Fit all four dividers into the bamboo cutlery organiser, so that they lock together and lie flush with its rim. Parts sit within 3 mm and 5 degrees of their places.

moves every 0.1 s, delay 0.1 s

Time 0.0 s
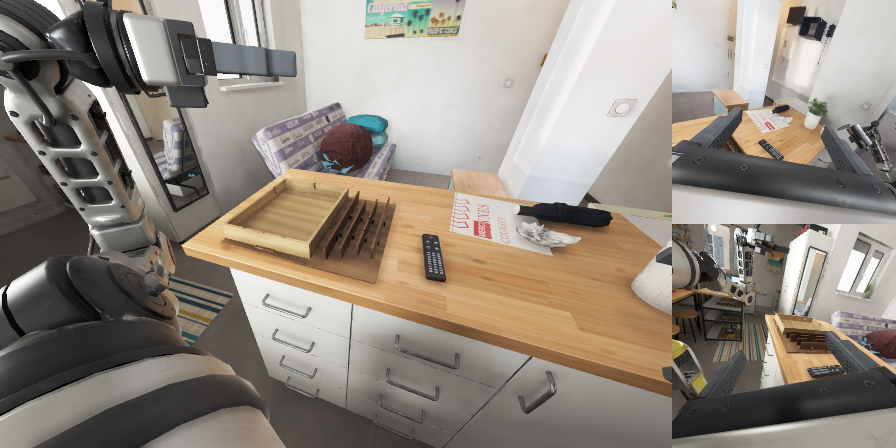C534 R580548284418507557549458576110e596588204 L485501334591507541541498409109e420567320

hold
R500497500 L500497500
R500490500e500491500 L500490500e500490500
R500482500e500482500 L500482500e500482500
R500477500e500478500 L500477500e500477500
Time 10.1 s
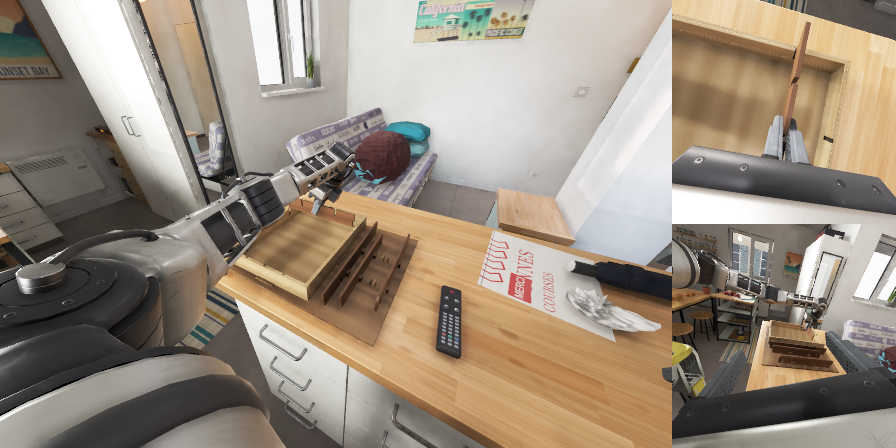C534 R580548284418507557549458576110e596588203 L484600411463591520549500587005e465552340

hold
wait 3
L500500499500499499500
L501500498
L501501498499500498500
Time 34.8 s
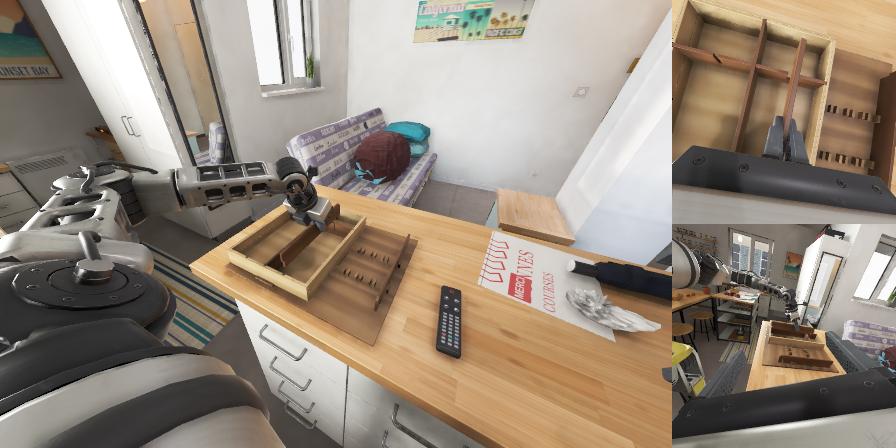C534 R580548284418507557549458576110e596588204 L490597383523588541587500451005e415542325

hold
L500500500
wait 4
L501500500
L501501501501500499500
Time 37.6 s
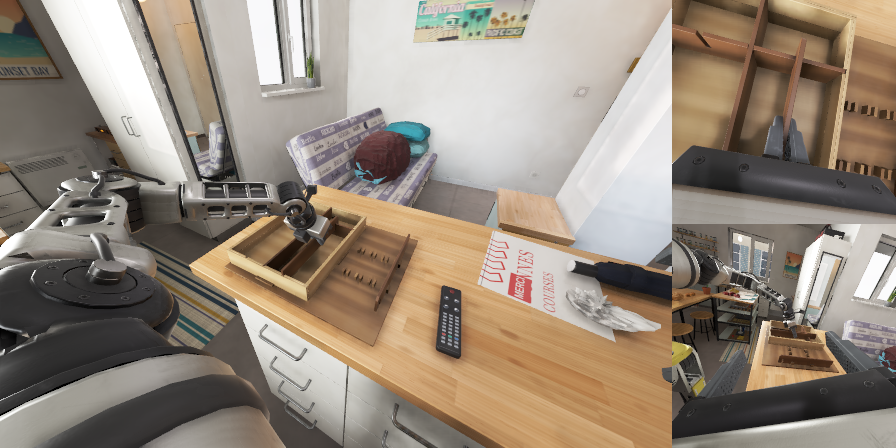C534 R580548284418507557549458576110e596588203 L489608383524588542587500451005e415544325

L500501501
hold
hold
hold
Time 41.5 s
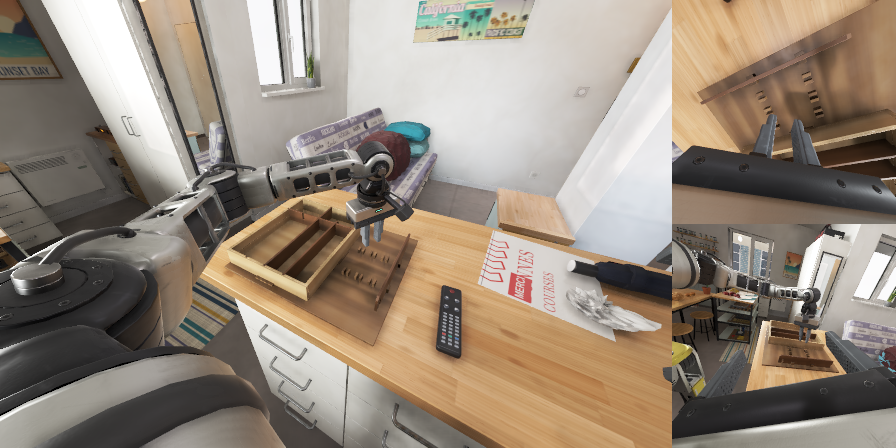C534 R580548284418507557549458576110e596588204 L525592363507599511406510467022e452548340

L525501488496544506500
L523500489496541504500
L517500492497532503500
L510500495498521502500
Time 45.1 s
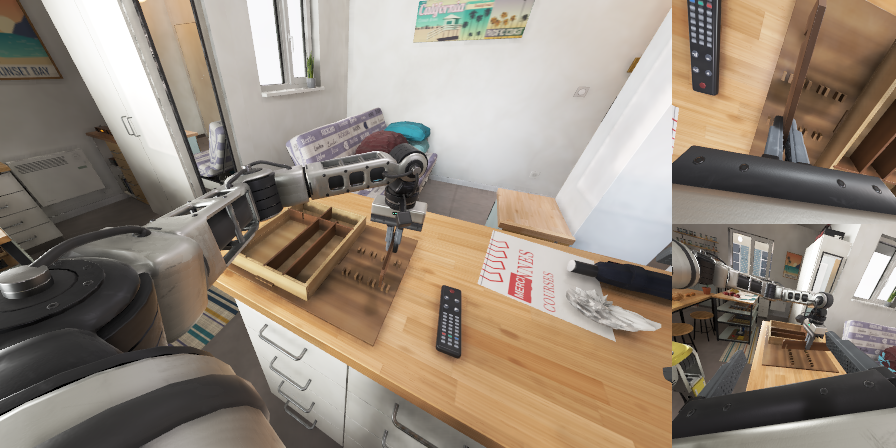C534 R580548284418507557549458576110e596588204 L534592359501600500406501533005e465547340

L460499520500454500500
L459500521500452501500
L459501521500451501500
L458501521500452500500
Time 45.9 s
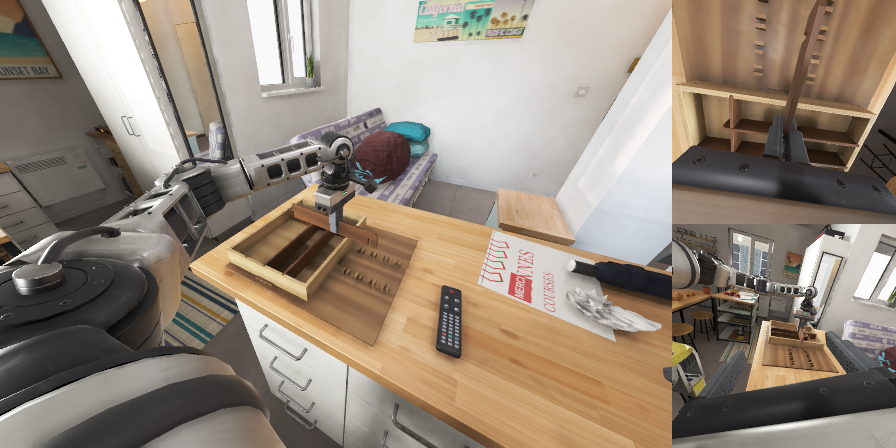C534 R580548284418507557549458576110e596588204 L499592376500600500452500412005e440546337

L459500521500451501500
L458501521500452501500
L458501521500452500500
L459501520501452500500
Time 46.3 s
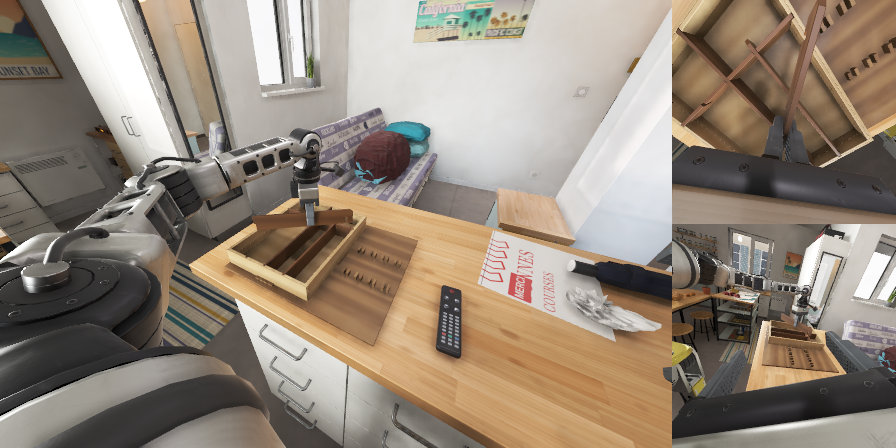C534 R580548284418507557549458576110e596588204 L480592385500600500523500403005e431544334

L462501519501456501500
L467502517500461501500
L473507514500468500500
L479513510500475500500
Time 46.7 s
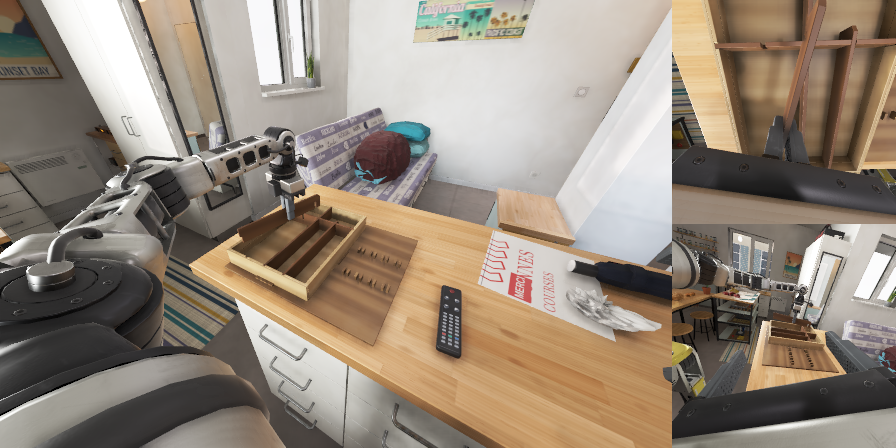C534 R580548284418507557549458576110e596588204 L465593393500600500576500435005e427543332

L488517506500486500500
L495518503500494500500
L499512501
hold
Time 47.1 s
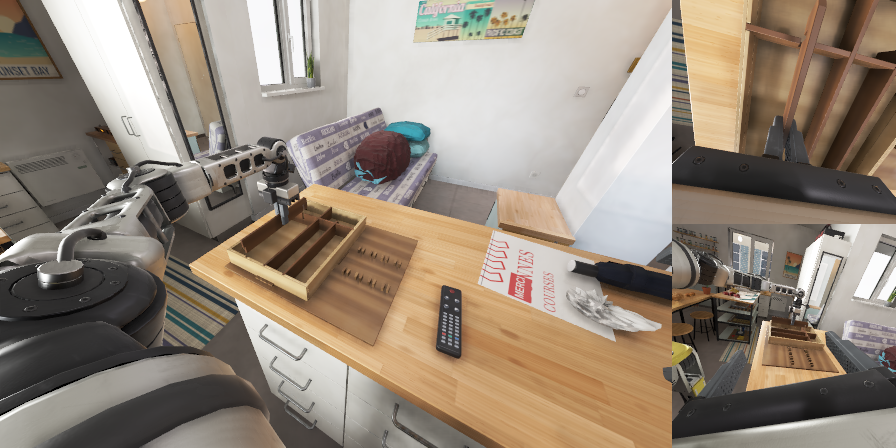C534 R580548284418507557549458576110e596588204 L460600395500600500587500451005e426545332

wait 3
L500500500
hold
hold
L501500500
L501501501501500500500
L501502501
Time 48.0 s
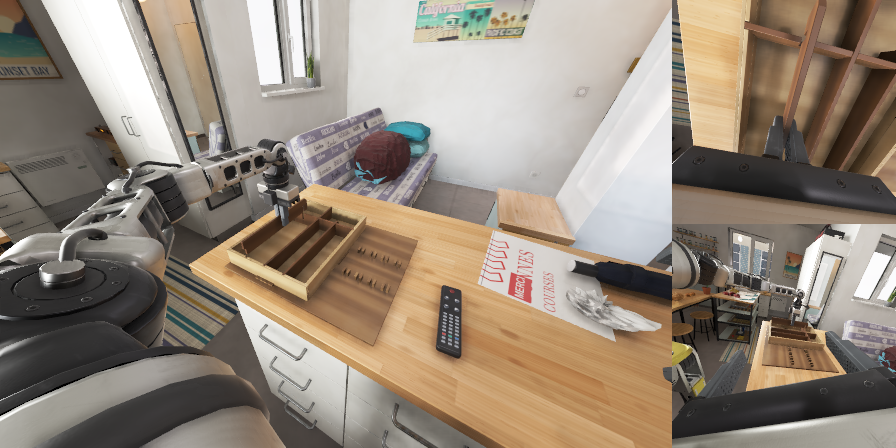C534 R580548284418507557549458576110e596588204 L460600395500600500587500451005e426545332

L501503500501500499500
L501505500501500499500
L500505500
L499506500
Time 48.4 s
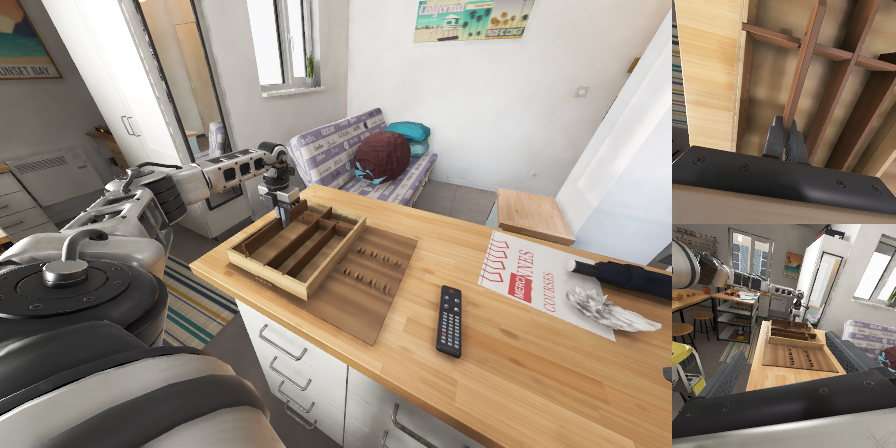C534 R580548284418507557549458576110e596588204 L461602396501600502587500451005e426545332

L500506500
L500505500
L500505500501500499500
L500505500
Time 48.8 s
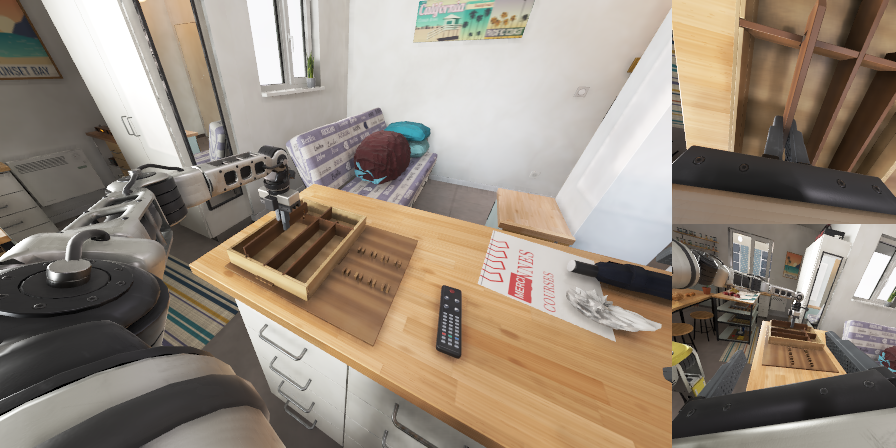C534 R580548284418507557549458576110e596588204 L461604396501600502587500451005e426546331

L500505500
L500505500501500500500
L500504500
L500503500
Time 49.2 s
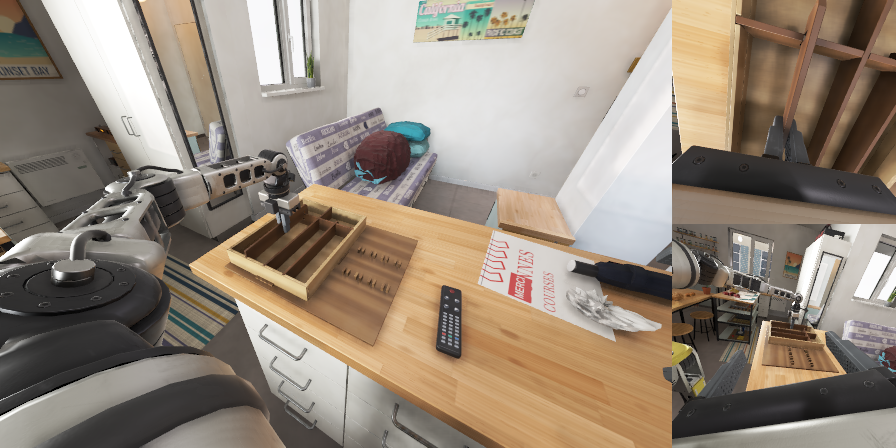C534 R580548284418507557549458576110e596588204 L461607396502600503587500451005e425546331

L499502499
L499501498
L499501498499500500500
L499502499498500501500
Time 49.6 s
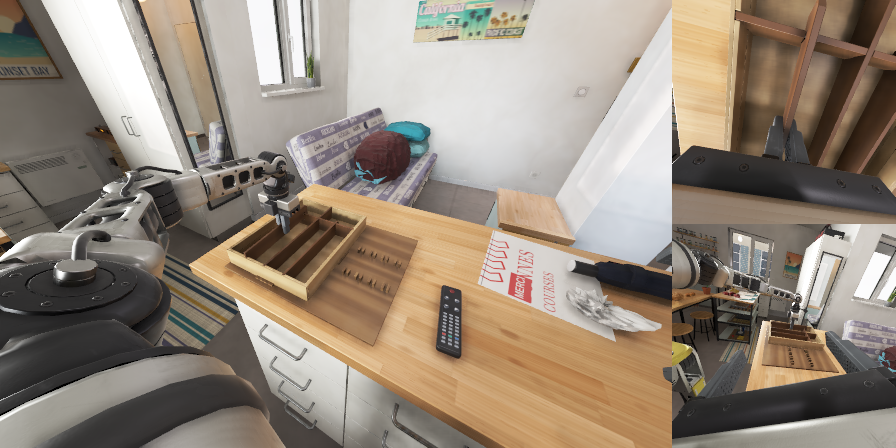C534 R580548284418507557549458576110e596588204 L460608395502600503587500451005e424546331

L500503499
L500503499498500501500
L500502500498500501500
hold
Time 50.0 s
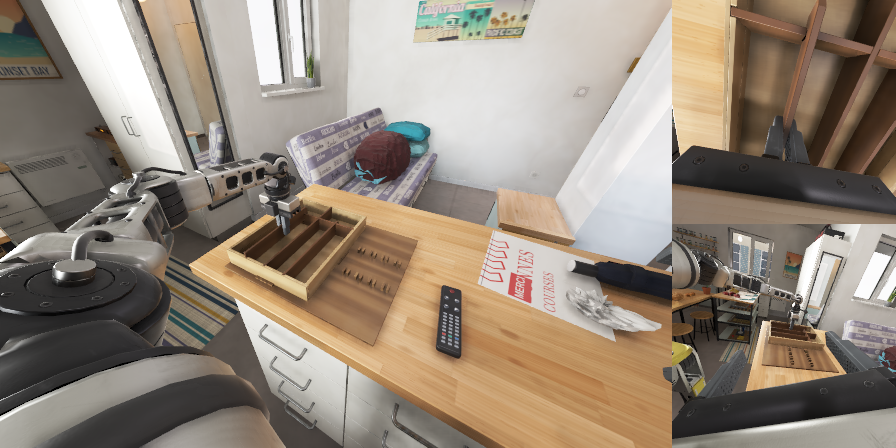C534 R580548284418507557549458576110e596588204 L460609395501600500587500451005e426547331

hold
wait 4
L500504500
L500509500
L500511500
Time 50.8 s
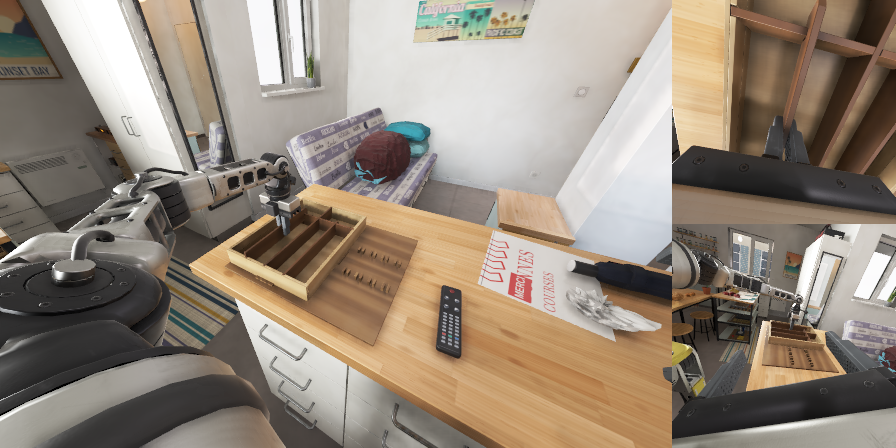C534 R580548284418507557549458576110e596588204 L460609395500600500587500451005e427548332

L500509500
L500506500
L500504500
hold
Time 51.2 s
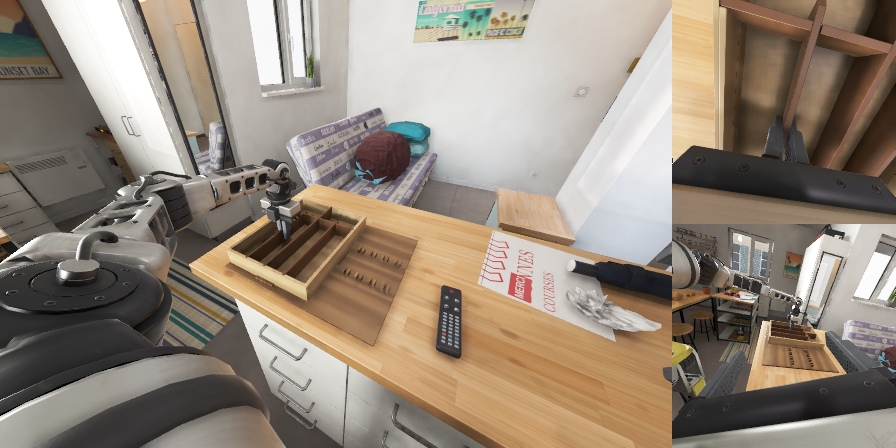C534 R580548284418507557549458576110e596588204 L460613395500600500587500451005e427549332

L500503500500500500517
L500502500
L501500500
hold
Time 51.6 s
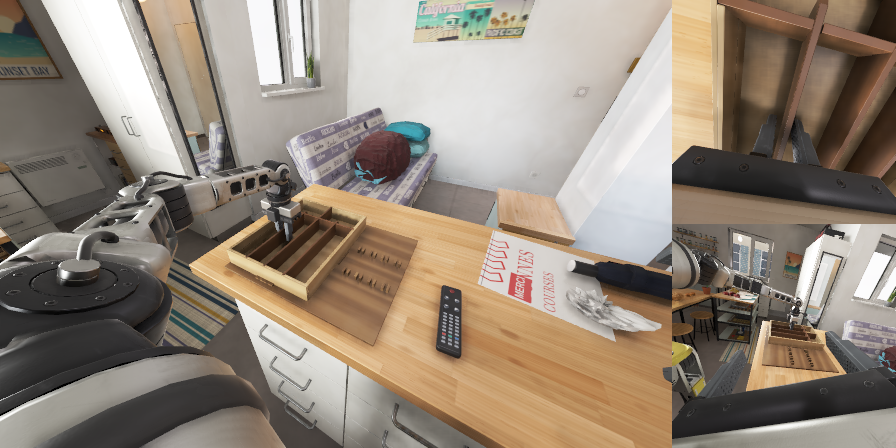C534 R580548284418507557549458576110e596588203 L460614395500600500587500451022e428549332

hold
hold
L499489500
L499477500e497489501
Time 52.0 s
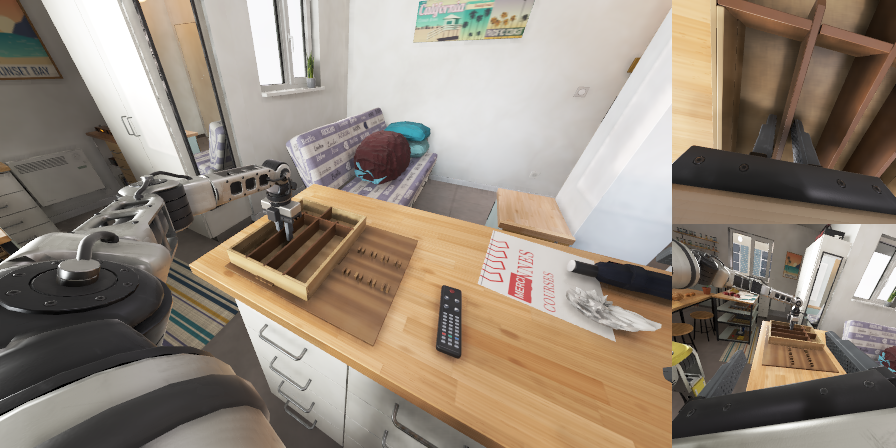C534 R580548284418507557549458576110e596588204 L461614395500600500587500451022e427549332

L500465500
L501457497501500500500
L500455490505500500500
L499457482509500500540
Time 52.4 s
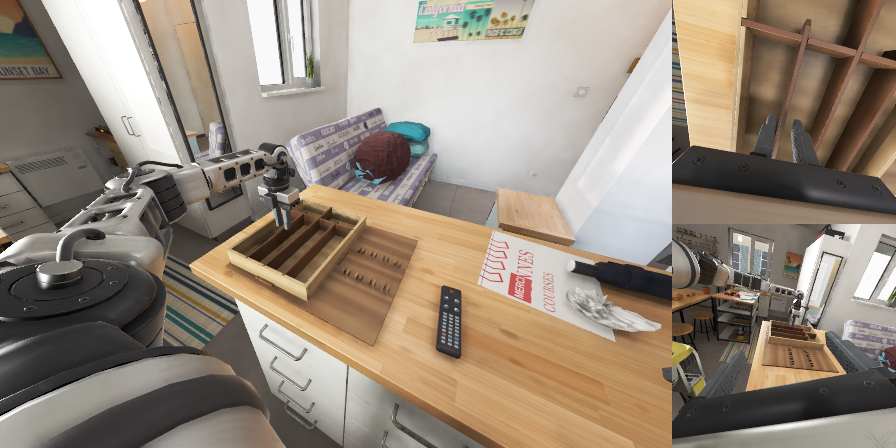C534 R580548284418507557549458576110e596588203 L461600395500600501587500451022e425544331

L499463473513500500540
L500468466517500500540
L501470462518500500519
L501472461518500500500
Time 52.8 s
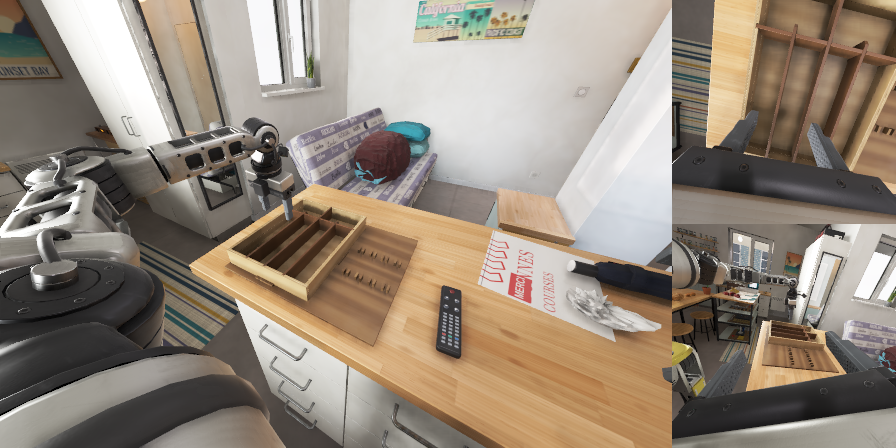C534 R580548284418507557549458576110e596588203 L460583384500598520587510452070e411536321

L501478469514500500500
L501485479510500500500
L501493490505500499500
hold
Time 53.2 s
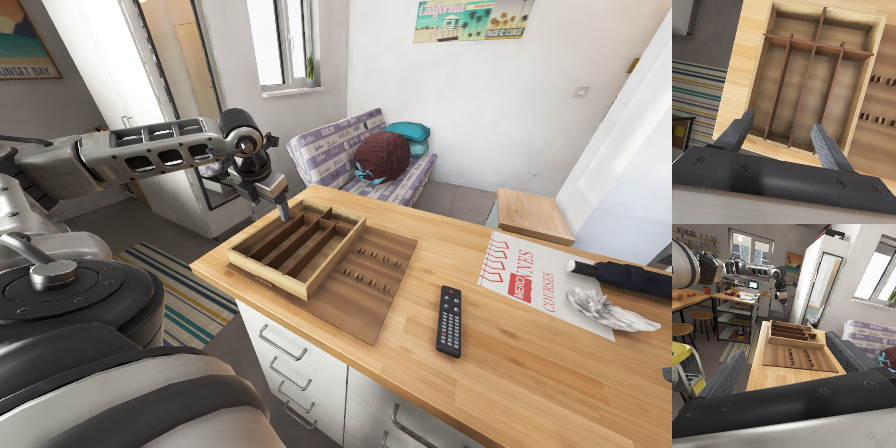C534 R580548284418507557549458576110e596588204 L461573371499591541587521455079e401529310

hold
L500500500
hold
hold
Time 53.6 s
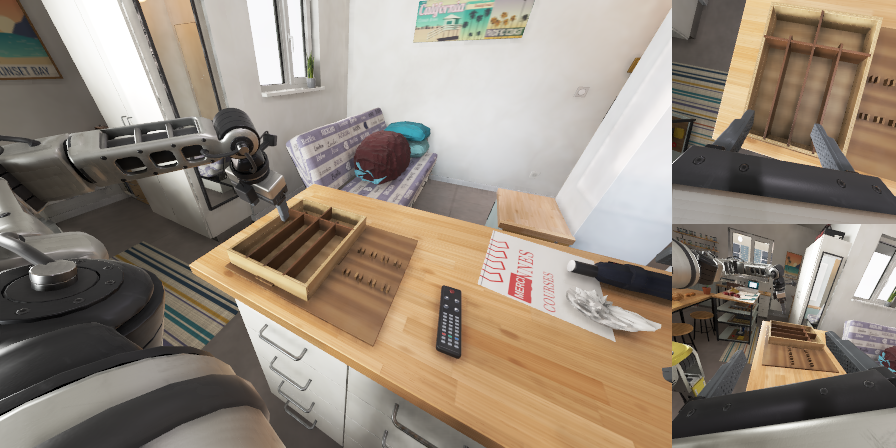C534 R580548284418507557549458576110e596588204 L461573370500591542587521456079e400529308

hold
hold
hold
hold
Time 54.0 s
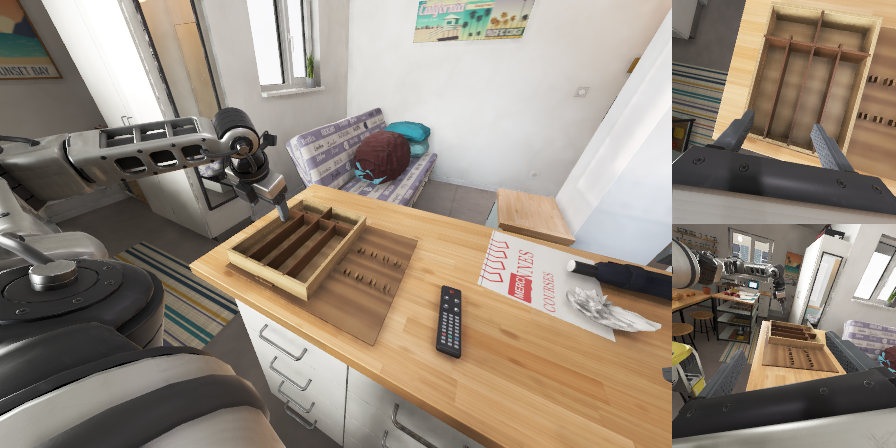C534 R580548284418507557549458576110e596588204 L461573370500591542587521456079e400529308

hold
hold
hold
hold
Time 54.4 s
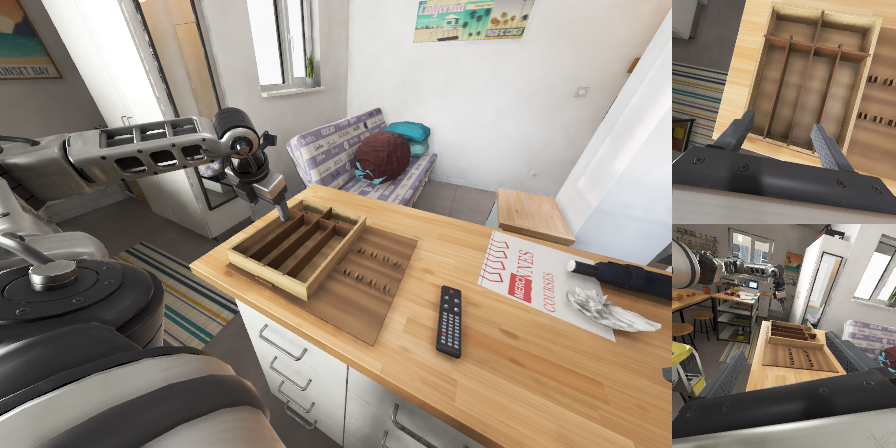C534 R580548284418507557549458576110e596588204 L461573370500591542587521456079e400529308

done
